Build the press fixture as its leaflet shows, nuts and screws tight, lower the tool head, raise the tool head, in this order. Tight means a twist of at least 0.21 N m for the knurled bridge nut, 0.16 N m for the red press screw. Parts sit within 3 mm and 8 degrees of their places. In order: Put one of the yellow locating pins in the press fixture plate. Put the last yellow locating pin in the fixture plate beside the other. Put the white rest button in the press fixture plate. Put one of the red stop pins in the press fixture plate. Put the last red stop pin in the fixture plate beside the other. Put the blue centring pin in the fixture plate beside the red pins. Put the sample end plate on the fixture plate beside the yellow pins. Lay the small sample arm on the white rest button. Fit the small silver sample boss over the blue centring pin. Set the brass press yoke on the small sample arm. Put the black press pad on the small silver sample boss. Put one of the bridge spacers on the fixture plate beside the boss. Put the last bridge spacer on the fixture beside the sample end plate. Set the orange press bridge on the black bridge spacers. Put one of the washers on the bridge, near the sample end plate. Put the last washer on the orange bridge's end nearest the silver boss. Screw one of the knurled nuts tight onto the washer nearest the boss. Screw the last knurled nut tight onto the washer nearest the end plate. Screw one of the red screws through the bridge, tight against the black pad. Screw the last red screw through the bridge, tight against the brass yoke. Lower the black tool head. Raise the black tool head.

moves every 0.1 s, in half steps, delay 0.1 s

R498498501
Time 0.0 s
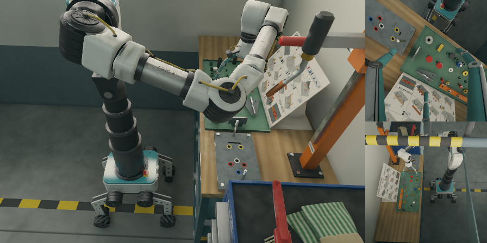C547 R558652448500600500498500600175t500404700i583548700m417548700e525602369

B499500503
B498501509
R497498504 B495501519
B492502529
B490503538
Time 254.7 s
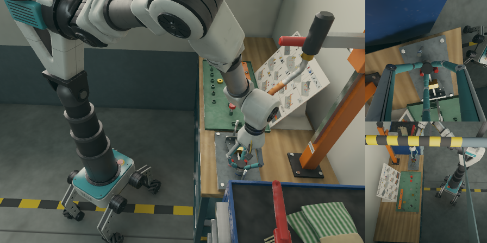C547 R555681372502600504432498573028t500483699i518512699m481512699e499533351

hold
hold
R498498501497500499500
R497502499495500498500
R497504499
R498506501
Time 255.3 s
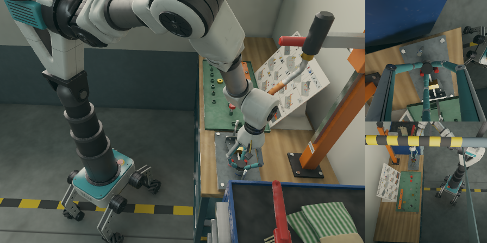C547 R555681371503600502432500573028t500483699i518512699m481512699e500533353

R498506501
R498506501
R498506501
R498506501
hold
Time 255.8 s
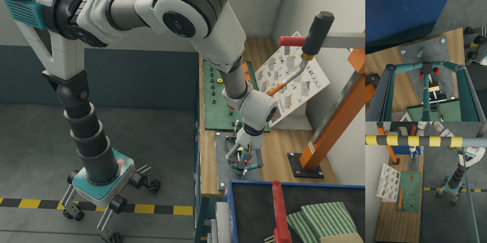C547 R555683371503600502432500573028t500483699i518512699m481512699e501534353

hold
Rt500509498m520493493
hold
hold
Rt500504499i490496497m510496497
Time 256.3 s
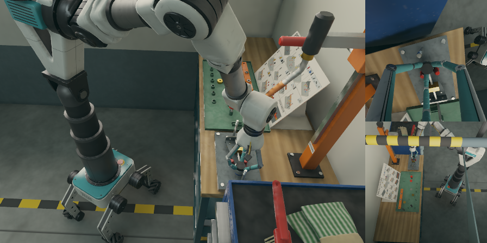C547 R555684371503600502432500573028t500483699i518512699m481512699e501534353

R496496502t500500499i499500500m500499500
Rt500499500i501500500m499500500
R496490502t500498500i501501500m499501500
R496476502t500498500i502501500m499501500
R491460504t500497500i502501500m498502500
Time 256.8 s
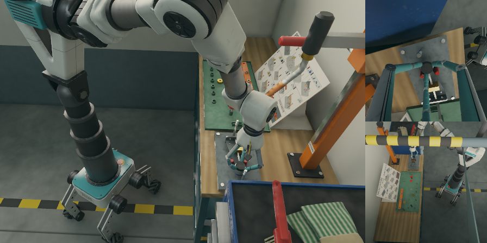C547 R555682371503600502432500573033t500480699i520513699m479513699e501534353

R465452514500496500500t500494500i504502500m496502500
R434456529497492499500t500494500i502500500m498501500
R408470553496486497500
R399484577496484495500i500499500e490460520
R418494607496482495500t500499501e506492513
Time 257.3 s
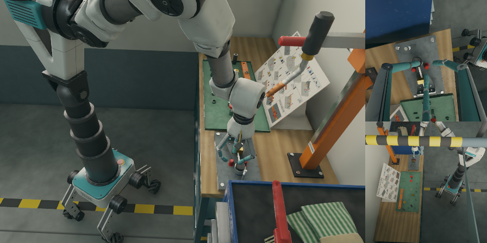C547 R543675378504600500427503568042t500473699i523514699m476514700e495524355

R446498630496482495500m500499500e525522506
R473500643496482497500e545544510
R491500648495482498500e559560516
R501498650495482498500
R502498649494482496500
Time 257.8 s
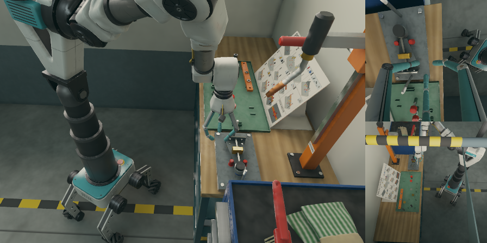C547 R537675406506600497419507558042t500473700i523514699m476514700e503531357

R505496650496482495500
R507498650496484495500
R511496650494484496500
R511498650495484498500
R513498649495484498500
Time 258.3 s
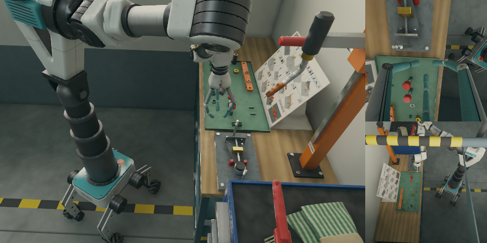C547 R539675437509599493413511548042t500473700i523514699m476514700e518553365

R515498648495482498500
R514496646494482496500
R514496646494484496500e533676602
R512496647494484496500
R513496649494484496500
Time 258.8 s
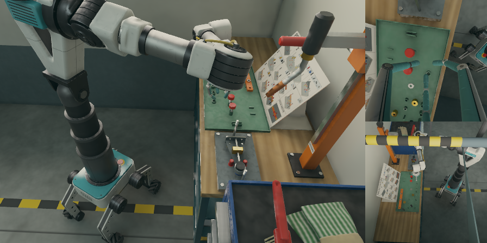C547 R543675467511599490408514536042t500473700i523514699m476514700e528589384

R513496649492482497500
R512496647491482495500
R512496647493482494500
R512496647493482494500
R512496647494484496500
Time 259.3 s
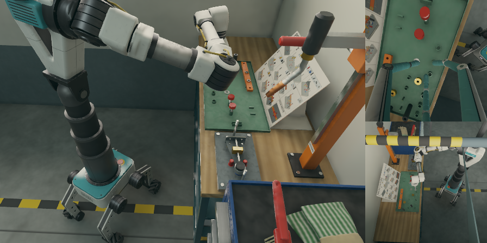C547 R547675497514598486404517524042t500473700i523514699m476514700e527610416

R512496647494484496500
R512496647494482496500
R513496644496482495500
R514496646496482495500
R515496643496484495500
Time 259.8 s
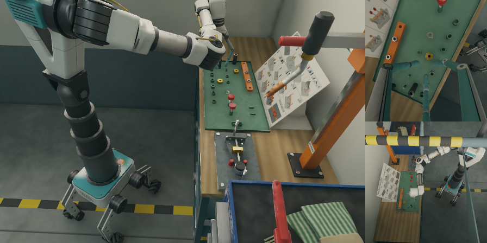C547 R551675528516597483402518511042t500473700i523514699m476514700e519611450

R513496634496484495500
R511498617496486495500
R507504581
R504512547500494496500
R502514519
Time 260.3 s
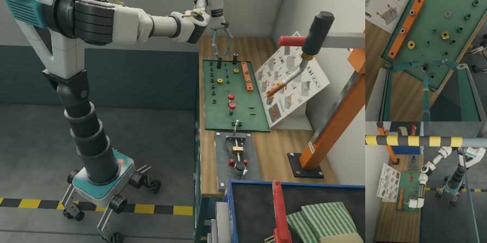C547 R553676550519596481402520502042t500473700i523514699m476514700e505603477

hold
hold
hold
hold
hold
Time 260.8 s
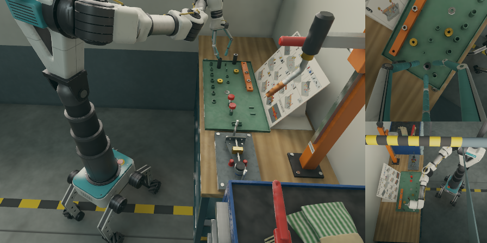C547 R554677551520596482402521502042t500473700i523514699m476514700e504603478

hold
hold
R497496495
R497496493
hold
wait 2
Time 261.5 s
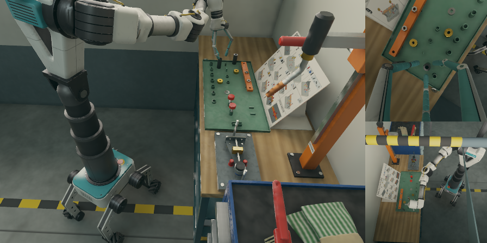C547 R554677550520596482402521502042t500473700i523514699m476514700e504603477

R495512498t500502500i499499500m502499500
R495530498500498500500t500505499i495497499m505497499
R496542497t500502500i499499500m502499500
R496540497
R496526497
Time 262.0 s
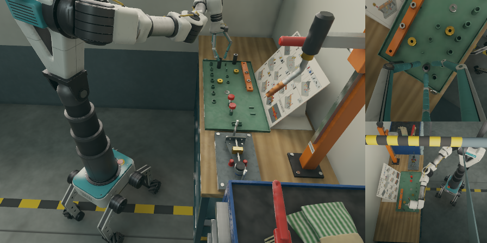C547 R554683550520596482402521501036t500475700i521512699m479512699e502605479

Rt500499500
hold
hold
hold
Rt500506500i496498500m504498500
hold
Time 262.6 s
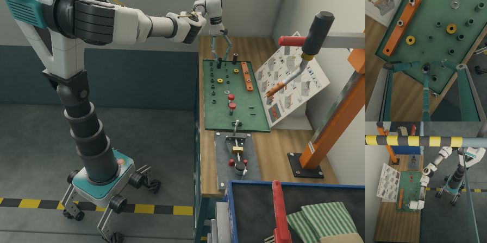C547 R554685550520596482402521501036t500476700i521512699m479512699e502606479

Rt500506500i496498500m504498500
Rt500506500i496498500m504498500
Rt500506500i496498500m504498500
Rt500506500i496498500m504498500
Rt500501500i496498500m499500500
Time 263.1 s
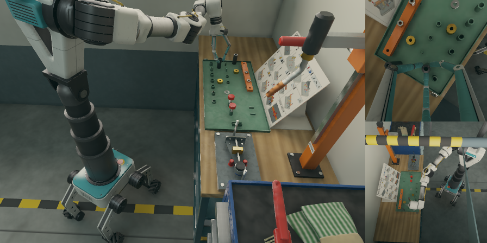C547 R554685550520596482402521501022t500485700i515509700m484510700e502606479

Rt500502499i499500500m501499499
Rt500508497i492495497m510494497
Rt500514495i487492495m517491494
Ri486491494m517490494
hold
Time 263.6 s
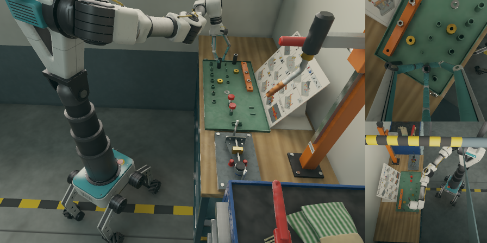C547 R554685550520596482402521501019t500487699i514508699m485509699e502606479

R496486495m515490494
R496468495
R497450484
R495434462
R494436427500498500500t500512496i485491494m516490494e573504408
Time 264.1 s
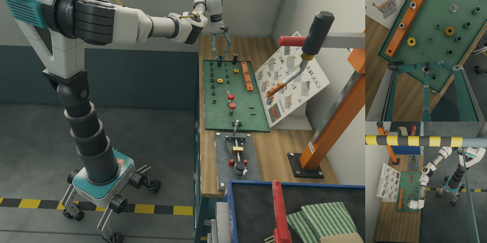C547 R554679548521596482402521501019t500487699i513508699m485509699e506606474

R494446394t500514495i483489493m519489493
R494460370500496500500t500516495i481488492m521488492
R493468359t500516494i480487491m522487491
R492472358498496501500
R492472358m521486491e552486358
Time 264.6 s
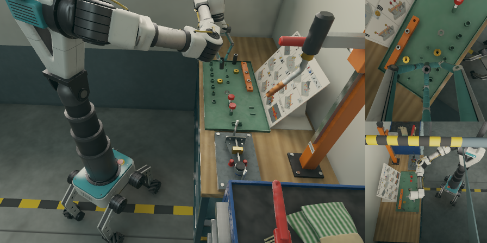C547 R553671524522596483402522499018t500487699i513508699m485510699e522609445

R490472358e549466357
R492472358498498501500e542456356
R491476356499496503500
R492474358
R492474358
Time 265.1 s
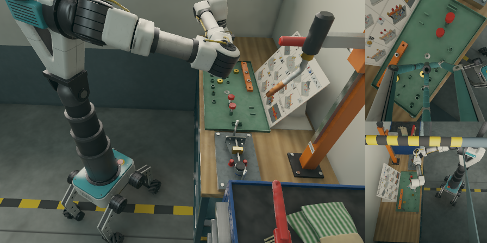C547 R552666495522596484403522496018t500487699i513508699m485509699e530601415

R491472360498498501500
R491472360498496501500
R491472360
R492472358498496501500
R492474358
